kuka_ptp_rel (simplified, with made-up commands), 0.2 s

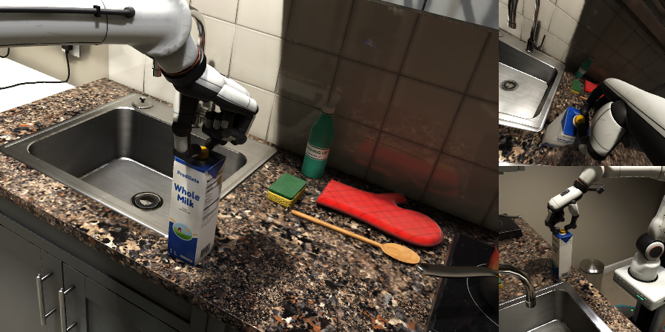R joints 22 -17 109 -10 59 -25, 519 -139 1137, 1 1 -100, 97 -25 1, 10, tips 19 43 152, 26 84 154, 9 64 89, -14 61 79, -31 59 72. Torso joints 434. Camera -109 -510 1560, 78 35 -51, 48 -86 15

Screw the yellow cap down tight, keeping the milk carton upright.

PTP_REL {A1 -3.43, A2 -0.67, A3 0.64, A4 -9.79, A5 0.19, A6 16.55}
GRIP(0.0)
SET_thumb({thumb_x -0.5, thumb_y -5.3, thumb_z 3.2})
SET_index({index_x -1.5, index_y 4.9, index_z 4.0})
SET_middle({middle_x 0.0, middle_y -1.0, middle_z 2.1})
SET_little({little_x 0.4, little_y -0.9, little_z 1.1})
